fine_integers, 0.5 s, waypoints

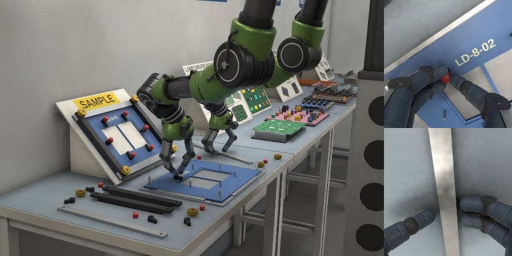R 445 -352 -5, 1 1 -100, 41 91 2, 28, tips 0 -23 129, 12 22 130, -12 22 130. L 426 -9 34, 0 0 -100, -61 -79 0, 2, tips 0 10 146, 12 -9 147, -12 -9 147. Base. Camera -227 1228 468, 43 -87 -22, -89 -45 3
44489,-35223,-512,6495,30664,225,2847,0,-2337,12910,1151,2220,13028,-1152,2221,13028,42558,-887,3450,-29745,10091,13,220,0,1030,14587,1151,-887,14683,-1152,-913,14709,0,0,0

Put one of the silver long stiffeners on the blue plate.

44564,-35183,-703,6505,30698,348,1635,0,-1760,12898,1151,1412,13033,-1152,1413,13033,42594,-886,3399,-29743,10091,26,787,0,1386,14601,1152,-1209,14699,-1152,-1230,14711,3,-3,2
